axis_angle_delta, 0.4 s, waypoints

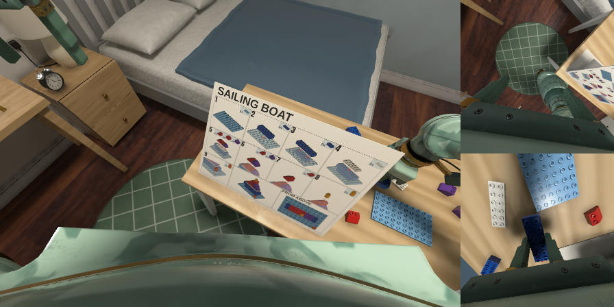R 364 -424 61, -1 0 -100, -84 54 1, 31. L 420 328 380, 0 -1 -100, 0 -100 1, 110. Base. Camera 152 3 565, 46 2 -89, 5 -100 0

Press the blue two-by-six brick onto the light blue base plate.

right position: -8.3 -7.2 -1.3; rotation: 0.01 -0.01 1.00 7.0; gripper: 0.0
left position: 0.0 0.0 0.0; rotation: -0.47 -0.87 -0.14 0.1
base: 0.0 0.0 0.0
